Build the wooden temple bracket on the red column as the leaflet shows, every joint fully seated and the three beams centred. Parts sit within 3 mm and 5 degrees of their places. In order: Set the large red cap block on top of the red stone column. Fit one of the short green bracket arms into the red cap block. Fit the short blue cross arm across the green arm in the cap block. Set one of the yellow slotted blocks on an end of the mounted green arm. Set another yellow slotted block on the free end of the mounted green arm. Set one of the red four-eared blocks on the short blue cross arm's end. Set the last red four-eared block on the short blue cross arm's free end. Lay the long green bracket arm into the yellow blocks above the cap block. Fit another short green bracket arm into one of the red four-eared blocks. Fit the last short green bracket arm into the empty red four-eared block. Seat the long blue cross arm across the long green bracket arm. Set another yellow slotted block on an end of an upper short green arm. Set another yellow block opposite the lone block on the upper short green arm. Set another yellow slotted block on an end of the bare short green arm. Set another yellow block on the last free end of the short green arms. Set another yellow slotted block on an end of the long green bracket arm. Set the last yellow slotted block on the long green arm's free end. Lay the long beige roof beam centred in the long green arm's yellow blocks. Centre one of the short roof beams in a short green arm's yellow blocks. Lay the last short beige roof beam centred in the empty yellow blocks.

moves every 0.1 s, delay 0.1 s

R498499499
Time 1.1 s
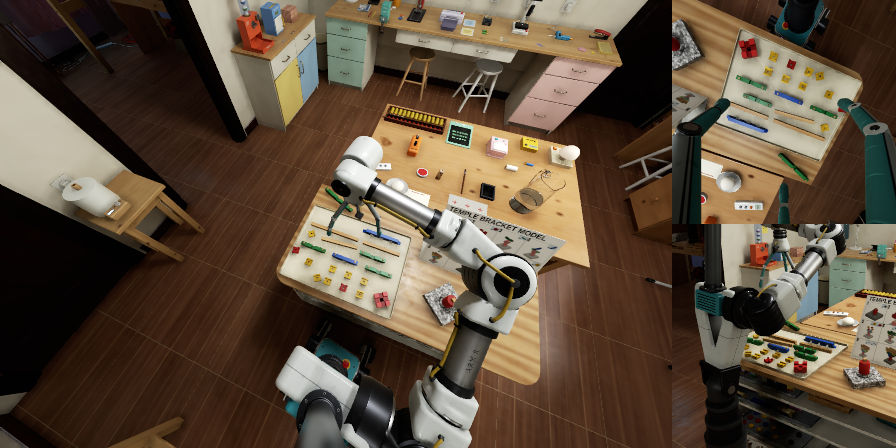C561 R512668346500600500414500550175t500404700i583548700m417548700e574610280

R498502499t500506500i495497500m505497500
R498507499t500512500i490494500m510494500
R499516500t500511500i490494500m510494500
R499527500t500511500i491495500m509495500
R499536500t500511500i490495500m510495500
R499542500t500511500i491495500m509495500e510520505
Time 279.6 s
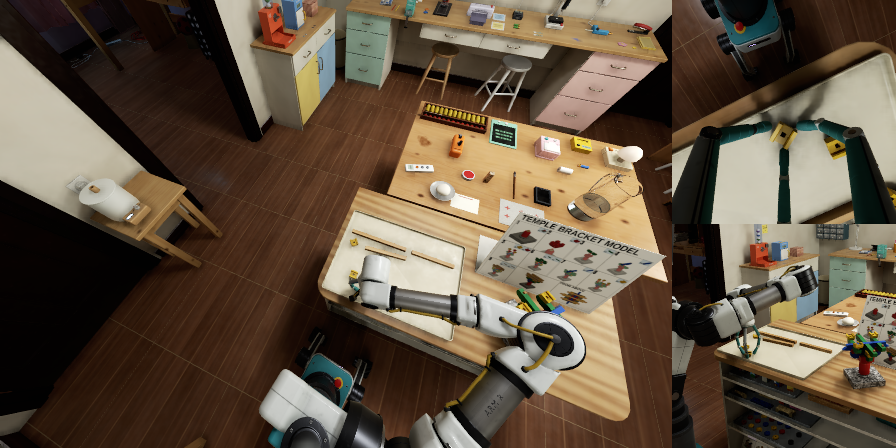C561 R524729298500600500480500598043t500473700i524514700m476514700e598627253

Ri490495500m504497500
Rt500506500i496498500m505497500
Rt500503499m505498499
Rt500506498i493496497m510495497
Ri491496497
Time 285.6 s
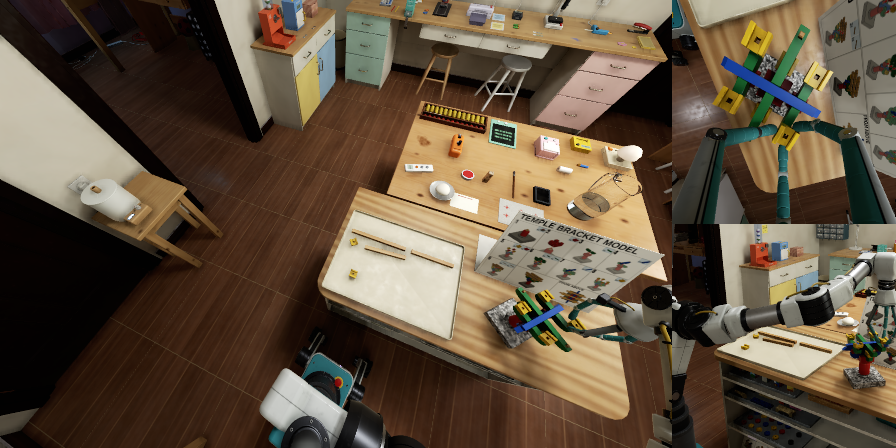C561 R675685263502600501593498537028t500482698i520510699m481509699e620629188

hold
hold
R497500499500500499500i492498498
R497501499t500501500
hold
R497501499
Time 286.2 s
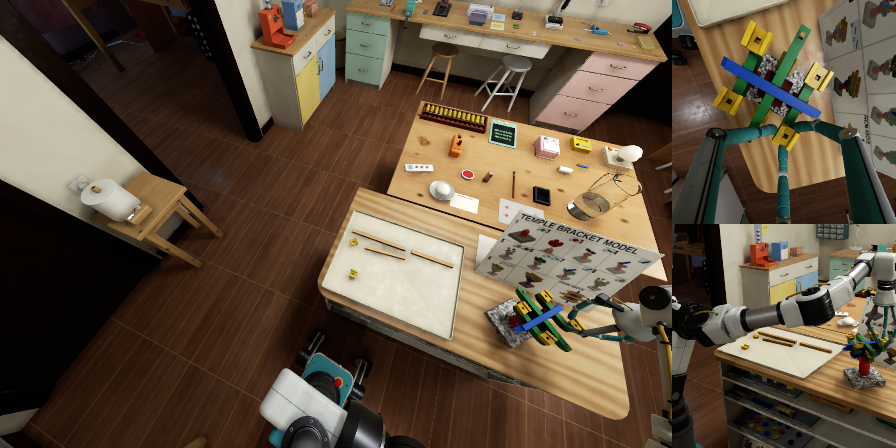C561 R674686263503600501593497537028t500482699i520510699m482509699e620629187

Rt500500501i494499499m507500498
R498501499
R498502499t500501500
R498503499t500501499i494498498m505498499
R498503500
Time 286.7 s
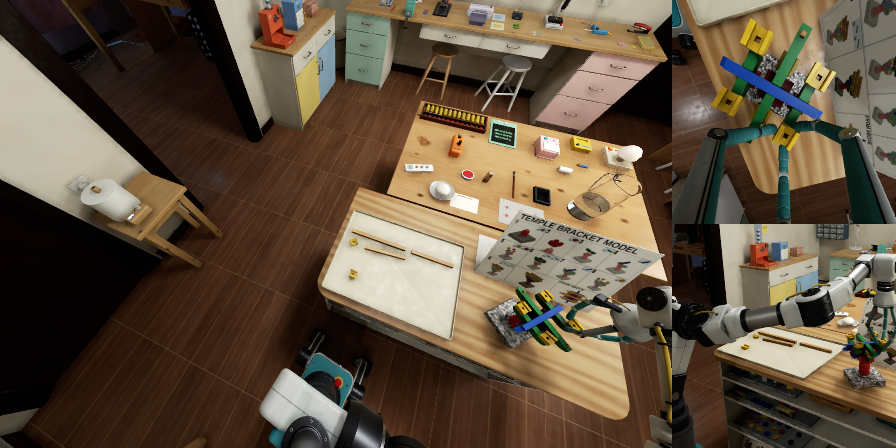C561 R674687263503600501593497537029t500482699i521510700m482510699e620630187

R498502500
hold
Rm506499498
hold
hold
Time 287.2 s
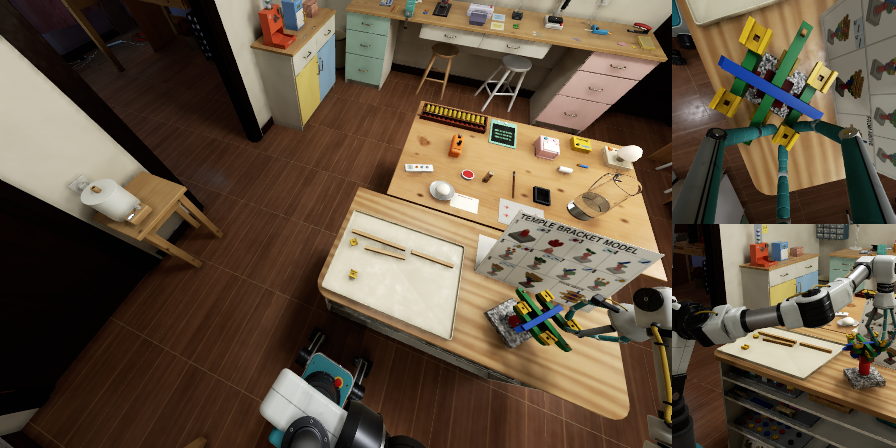C561 R674688263503600501593497537029t500481699i520510699m481509699e620630187

hold
hold
R498498499
Rm506500499
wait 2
R498499499
R498500499501499500500m507499498
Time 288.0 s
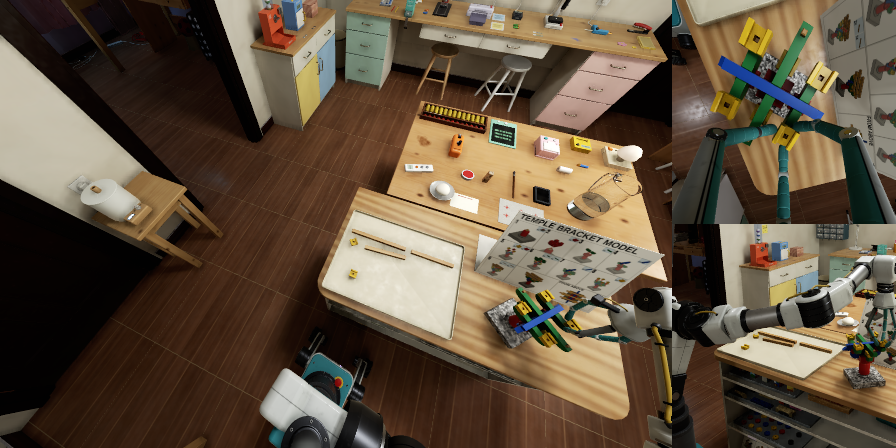C561 R674688263503600501593497537029t500481699i521510699m481510699e620630186

R499501499
R499501500
hold
R499500500500499500500i495499499m505499499
Ri498500500m502500500
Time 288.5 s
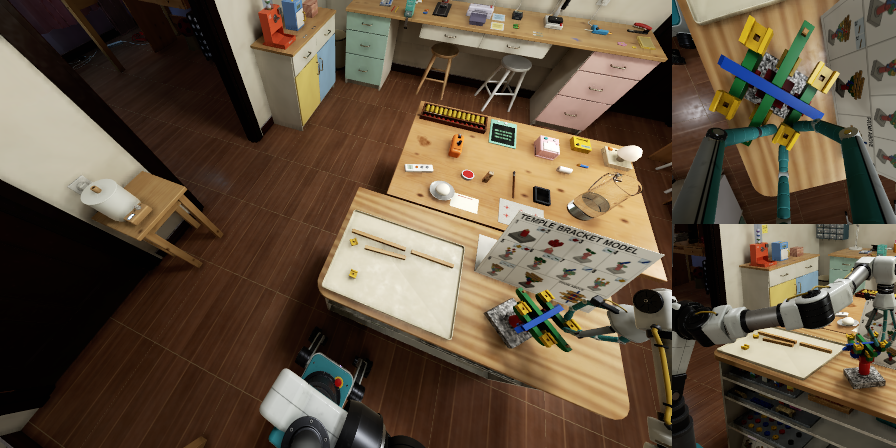C561 R674688263503600502592497538029t500481699i521510699m482510699e620631186

Rt500499500i501500500m499500500
Rt500498500i501501500m499501500
R498498500t500497500i502501500m498501500
Rt500497500m498502500
Rt500494500i503502500m496502500
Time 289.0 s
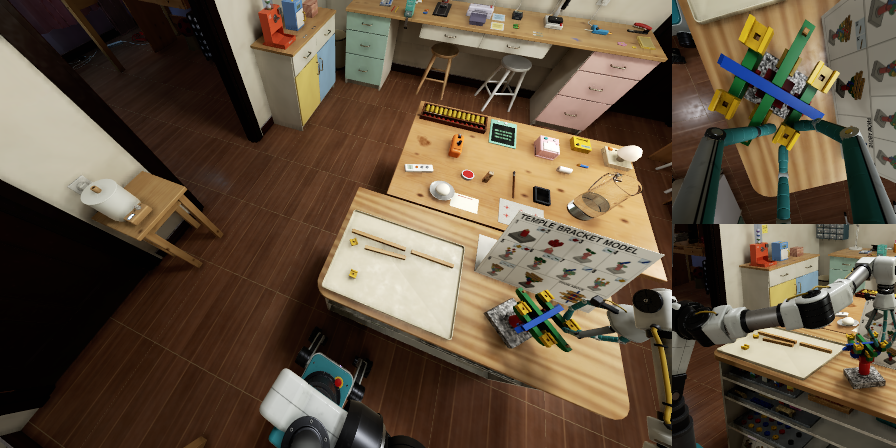C561 R674689263502600502592497539034t500479699i523511700m479511699e620631186

Ri501502500m497502500
Rt500496501m498502500
hold
Ri500501500
R498496499
R498493499
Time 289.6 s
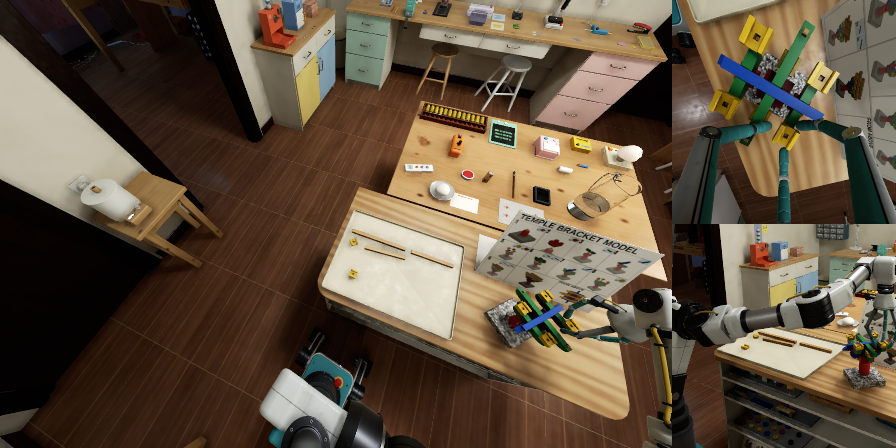C561 R674689263502600502592497539043t500472700i524514700m476514699e620631186

R498485500499500501500
R498478500
R498476500499500502500
R499478500
R499484499499500501500
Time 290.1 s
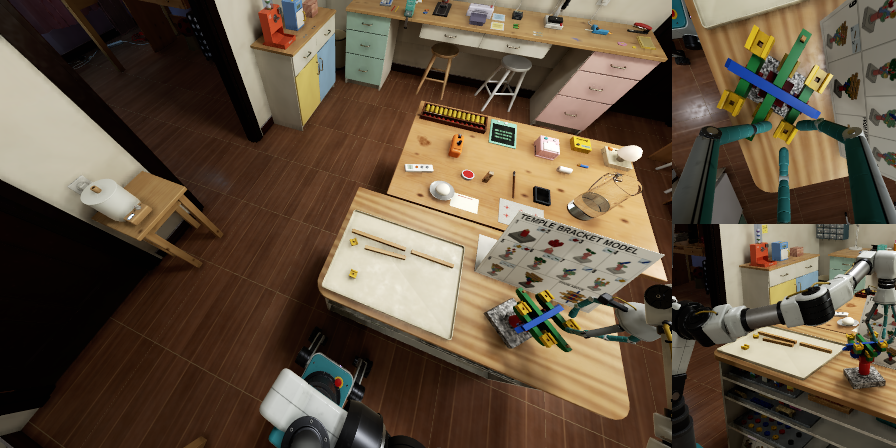C561 R674682263501600501592499539043t500472700i524514700m476514699e620628189

hold
hold
hold
hold
R491498502500499500500
R482498505500498500500
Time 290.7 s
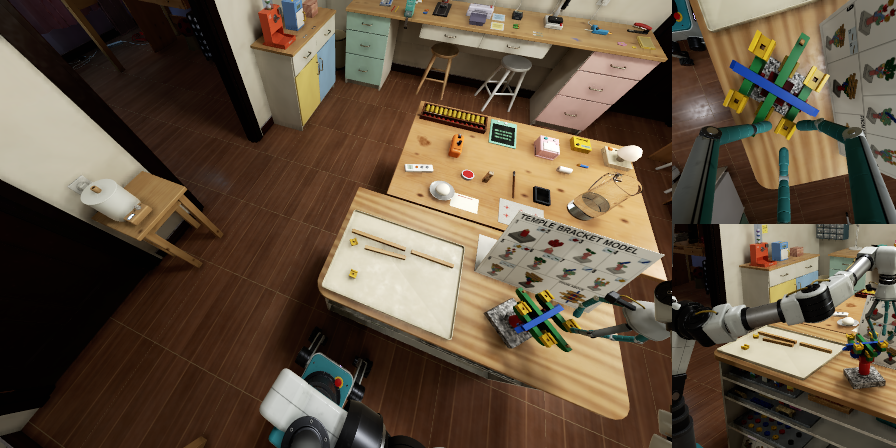C561 R674680263500600500592500539043t500472700i524514700m476514699e620627190

R466499510500496500500e499500492
R452499515500494500500e499499491
R439499519500492500500e499499491
R431499522500491500500e499498494
R427499523500490500500e499497498
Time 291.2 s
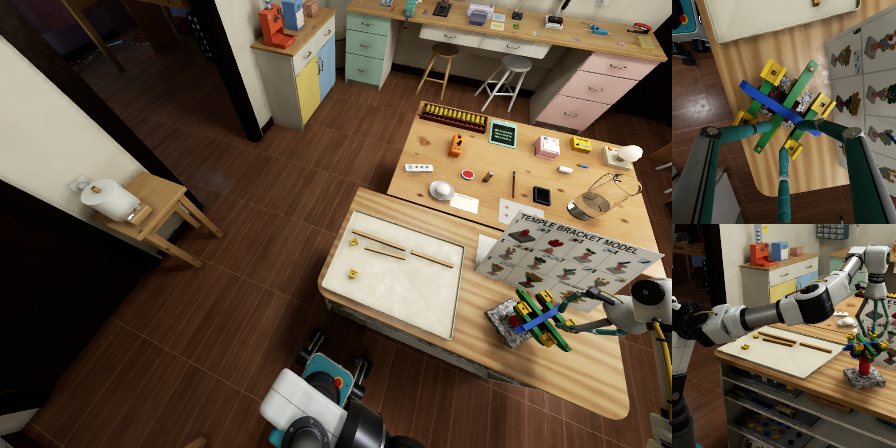C561 R660680268501600500589499545043t500472700i524514700m476514699e619627186

R426499523500490501500e499496503
R426499523500490501500e499495507
R426500523500490501500e498492510
R426500523500490501500
R426501523500490501500
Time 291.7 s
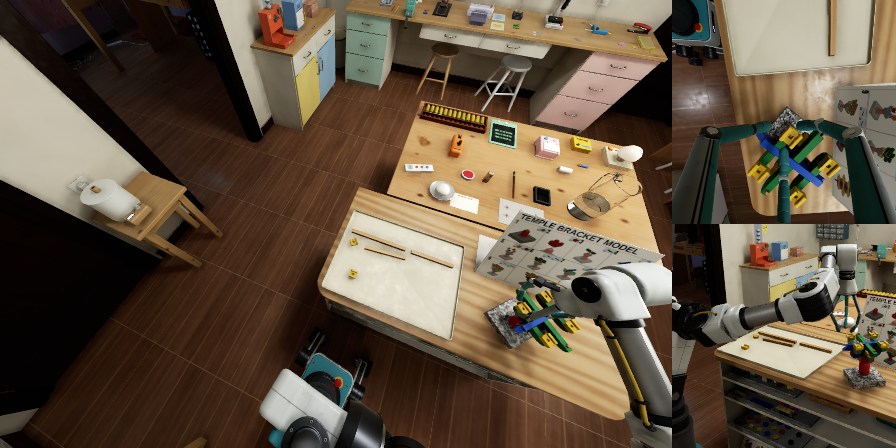C561 R632681277501600500583499556043t500472700i524514700m476514699e619624188

R427505523500490501500
R428510523500491501500e497492524
R428515522500491501500e496491526
R429518522500491501500e495490528
R429520522501490500500
